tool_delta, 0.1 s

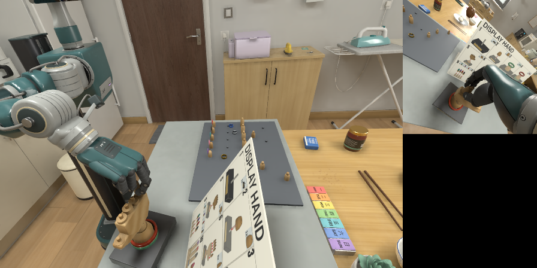R -178 338 314, 1 100 1, 98 0 -19, 9, tips 16 34 124, 24 59 125, 7 57 125, -10 42 56, -22 42 51. Base. Camera 513, -5 55 83, 100 9 0

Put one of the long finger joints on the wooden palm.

R500500503500500500491t502509498i499494498m500497499r500500500l500500500 B500500500
